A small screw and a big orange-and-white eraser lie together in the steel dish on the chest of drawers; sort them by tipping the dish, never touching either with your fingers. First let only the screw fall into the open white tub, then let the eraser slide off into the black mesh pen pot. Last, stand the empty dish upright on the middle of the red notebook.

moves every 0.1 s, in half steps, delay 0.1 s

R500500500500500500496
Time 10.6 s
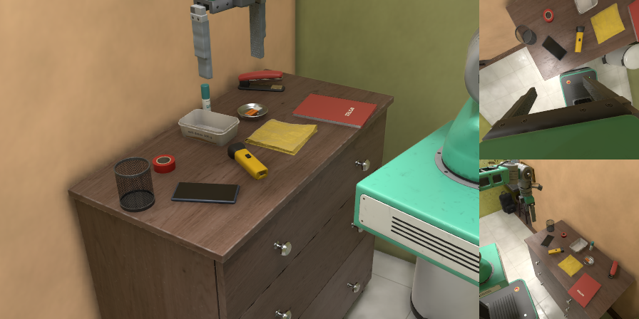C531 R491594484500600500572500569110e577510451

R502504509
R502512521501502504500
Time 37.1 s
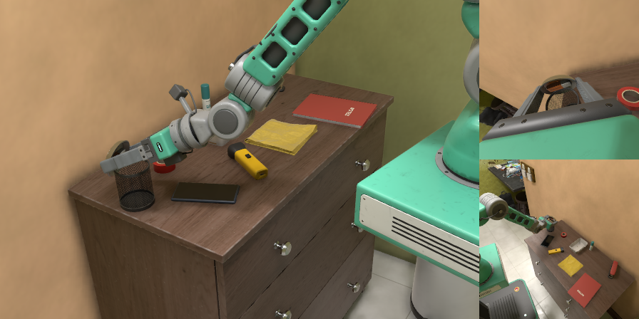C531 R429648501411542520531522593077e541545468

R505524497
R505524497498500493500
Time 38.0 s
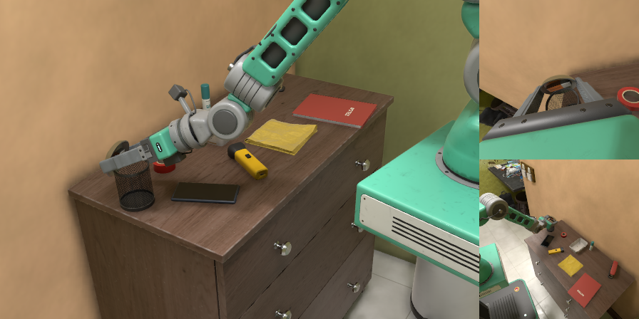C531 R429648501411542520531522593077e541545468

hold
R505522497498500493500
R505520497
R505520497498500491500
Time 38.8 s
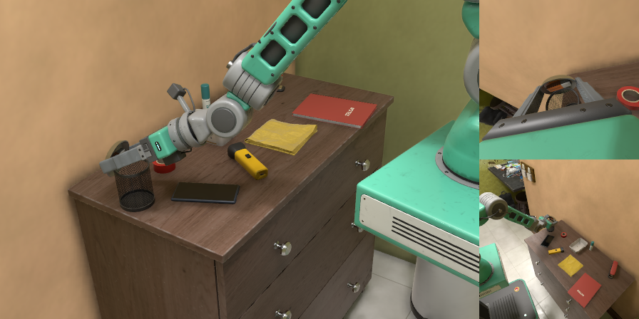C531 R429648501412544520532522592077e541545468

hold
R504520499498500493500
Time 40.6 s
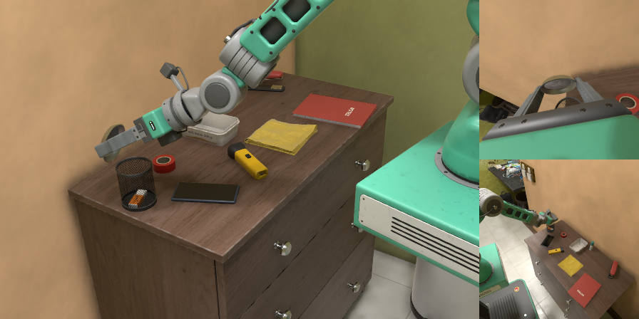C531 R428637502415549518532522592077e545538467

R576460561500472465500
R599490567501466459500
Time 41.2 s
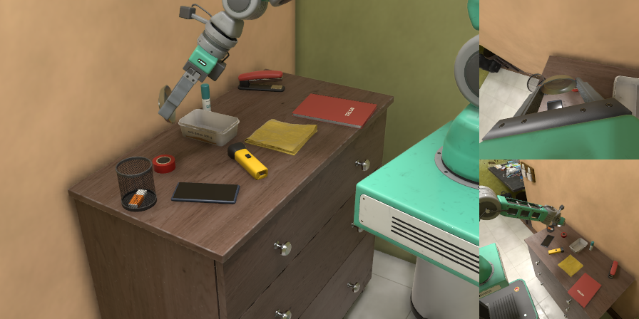C531 R455630521438578496508511599077e559528477

R617510581511468453500
R617514581513470454500
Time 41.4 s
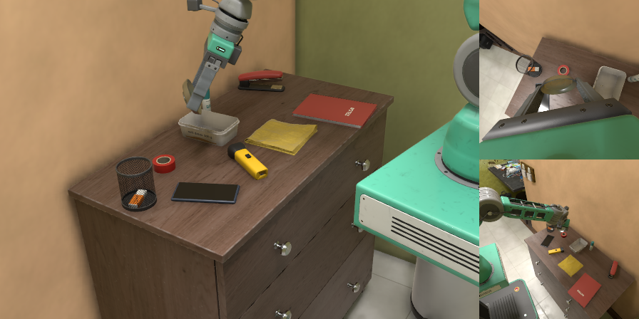C531 R468630530453588492497508600077e560528481

R615516580515472452500
R614518582517474453500
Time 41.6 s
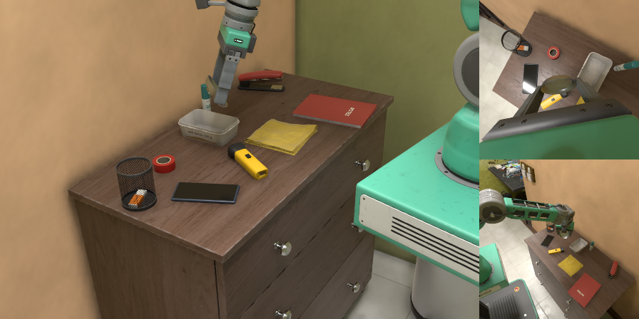C531 R484632541473596492484503599077e560529484

R614522584519476453500
R612526583519476455500
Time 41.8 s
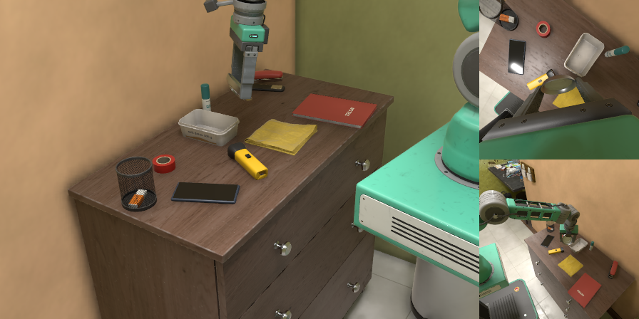C531 R493633547486599495477502597077e559531486

R612528583521476454500
R612530581523478455500
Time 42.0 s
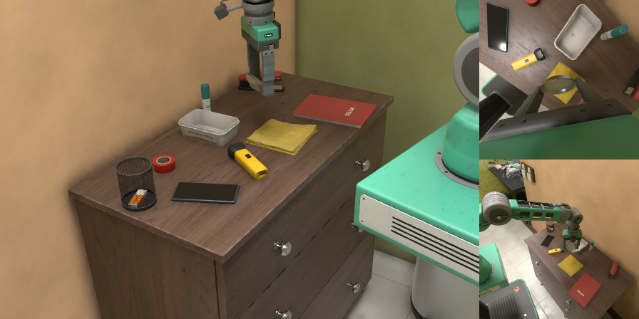C531 R508637558505600502466500594077e557533488

R612530581523478455500
R612528583523478455500
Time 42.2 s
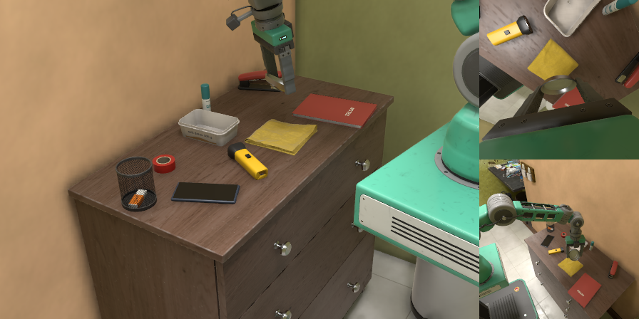C531 R520640567520597511459498591077e554536490

R610530581525478455500
R610532581526476458500
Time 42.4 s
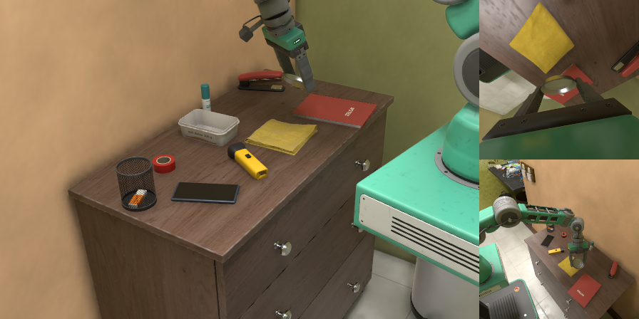C531 R532643576534592520451498587077e551540492

R605544577526478460500
R589558569522480465500
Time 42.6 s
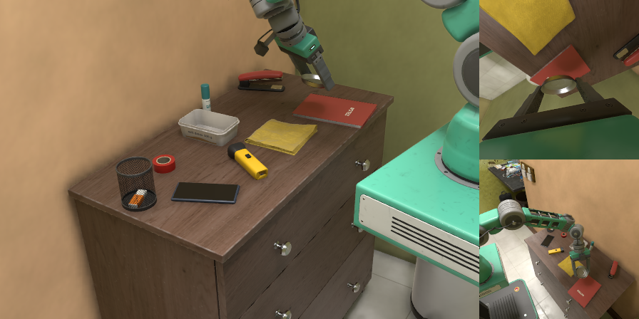C531 R544646585544584532443499582077e550545495

R560574546515486475500
R531584523510492488500
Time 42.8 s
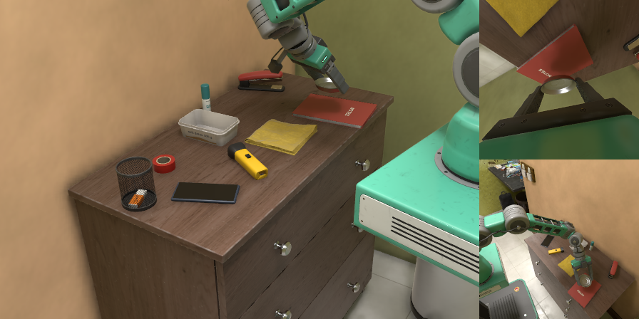C531 R551651590550577539439500579077e549551499

R510564507
R504538501
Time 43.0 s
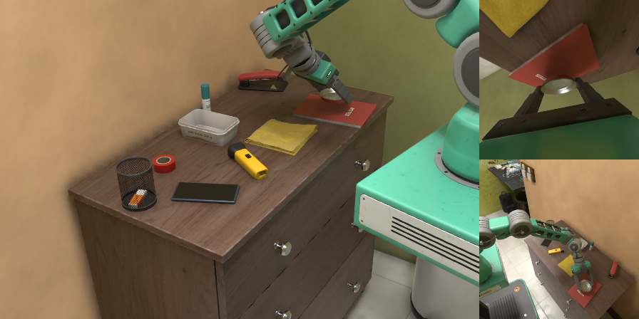C531 R555662593553573543437500578077e548558501

R500520500
R500512500
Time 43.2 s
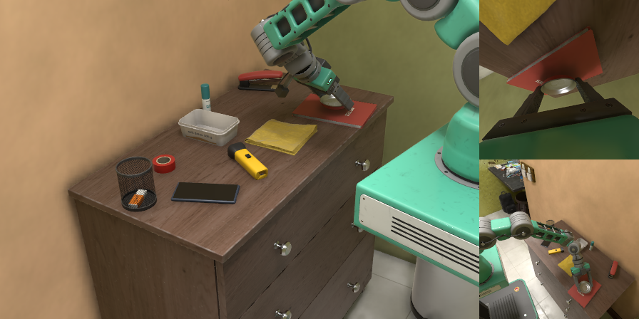C531 R555665593553573543437500577077e548560502

hold
R500502500
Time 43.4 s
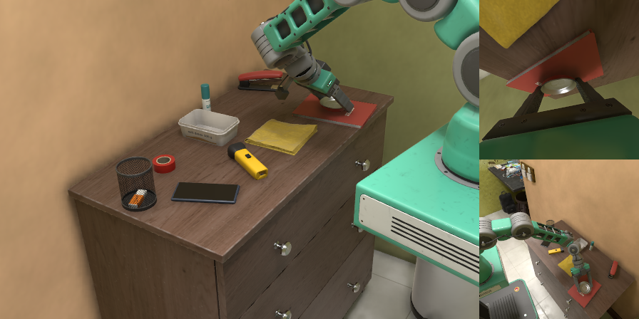C531 R555666593553573544437500577077e547561502

hold
hold
R500502500500500500523
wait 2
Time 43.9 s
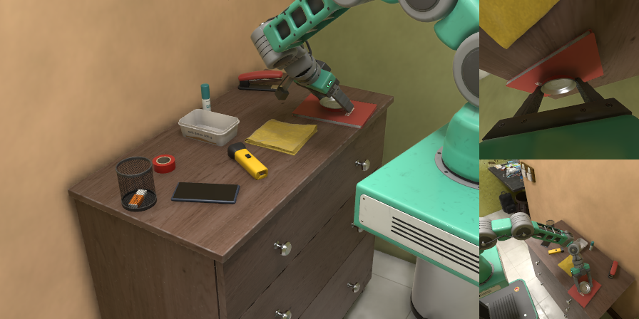C531 R555666593553573544437500577077e547562502

hold
hold
